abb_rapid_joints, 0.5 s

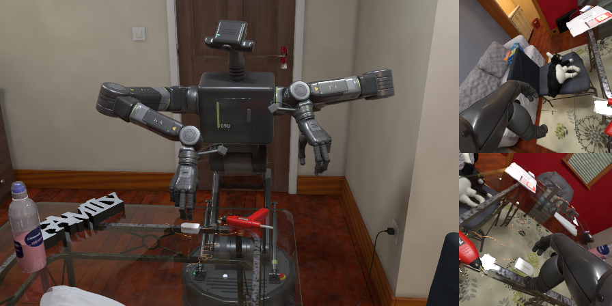R joints -64 147 65 112 56 -68 94, 544 -110 59, 1 0 -100, 100 -7 1, 56, tips 15 11 124, 24 82 125, 6 82 125, -10 40 66, -21 39 60. L joints 131 55 -106 126 73 -95 102, 469 250 184, 0 -1 -100, -83 -56 0, 61, tips 15 -9 124, 24 -85 125, 7 -85 125, -10 -40 66, -21 -39 60. Torso joints 168. Camera 1723 112 685, -93 -8 -35, -8 100 -1
T_ROB_R: MoveAbsJ [-64.3,146.7,65.4,111.6,55.6,-68.0,93.7], vmax, fine, tool0;
T_ROB_R: g_MoveTo 55.6;
T_ROB_R: Set_thumb [15.0,11.3,124.2];
T_ROB_R: Set_index [23.6,82.0,125.3];
T_ROB_R: Set_middle [6.0,81.8,125.3];
T_ROB_R: Set_ring [-10.2,40.2,66.4];
T_ROB_R: Set_little [-21.1,39.3,59.8];
T_ROB_L: MoveAbsJ [131.4,54.8,-106.2,126.0,73.3,-95.0,101.7], vmax, fine, tool0;
T_ROB_L: g_MoveTo 60.6;
T_ROB_L: Set_thumb [14.7,-9.1,124.0];
T_ROB_L: Set_index [23.6,-84.7,124.9];
T_ROB_L: Set_middle [6.6,-84.6,124.9];
T_ROB_L: Set_ring [-10.2,-39.8,66.1];
T_ROB_L: Set_little [-21.2,-39.2,59.9];
Set_torso [168.0];

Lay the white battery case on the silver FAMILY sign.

T_ROB_R: MoveAbsJ [-66.6,146.6,63.7,111.3,52.2,-66.6,95.4], vmax, fine, tool0;
T_ROB_R: g_MoveTo 44.8;
T_ROB_R: Set_thumb [15.0,17.3,124.2];
T_ROB_R: Set_index [23.6,77.0,125.3];
T_ROB_R: Set_middle [6.0,76.8,125.3];
T_ROB_R: Set_ring [-10.3,39.6,66.3];
T_ROB_R: Set_little [-20.8,39.3,59.9];
T_ROB_L: g_MoveTo 60.5;
T_ROB_L: Set_thumb [14.7,-8.6,124.1];
T_ROB_L: Set_index [23.6,-85.0,125.2];
T_ROB_L: Set_ring [-10.4,-40.0,66.2];
T_ROB_L: Set_little [-20.8,-39.2,59.9];
